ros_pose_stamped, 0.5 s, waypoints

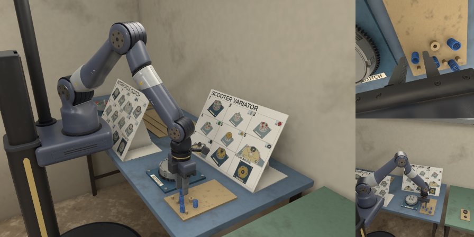R 279 -442 39, 0 0 -100, -1 -100 0, 34. Base. Camera -159 -1182 639, 47 80 -37, 86 -51 -2
pose: {position: {x: 0.2785, y: -0.4423, z: 0.0387}, orientation: {x: -1.000, y: 0.003, z: 0.003, w: 0.001}}
gripper: {position: 0.0342}
base: {forward: 0.0000, left: 0.0000, turn_left: 0.000}

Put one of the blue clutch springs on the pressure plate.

pose: {position: {x: 0.2785, y: -0.4423, z: 0.0367}, orientation: {x: -1.000, y: 0.000, z: -0.001, w: 0.001}}
gripper: {position: 0.0099}
base: {forward: 0.0002, left: 0.0005, turn_left: 0.000}
